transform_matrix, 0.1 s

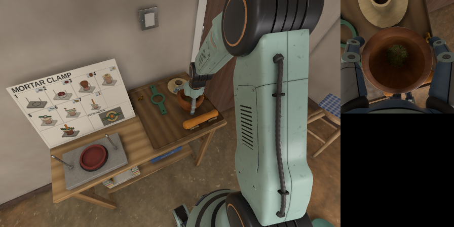R 508 -119 79, 32 -9 -94, -70 -70 -17, 142, tips 0 -82 145, 70 40 146, -73 42 145. Base. Camera 39 183 706, 54 -22 -82, -38 -93 0
matrix: 0.642 -0.697 0.321 0.508 -0.712 -0.697 -0.088 -0.119 0.284 -0.172 -0.943 0.079; gripper: 0.142; thumb: 0.000 -0.082 0.145; index: 0.070 0.040 0.146; middle: -0.073 0.042 0.145
base: 0.000 0.000 0.000

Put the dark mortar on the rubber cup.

matrix: 0.642 -0.697 0.321 0.508 -0.712 -0.697 -0.088 -0.119 0.285 -0.172 -0.943 0.079; gripper: 0.133; thumb: 0.000 -0.077 0.147; index: 0.060 0.034 0.147; middle: -0.063 0.036 0.147
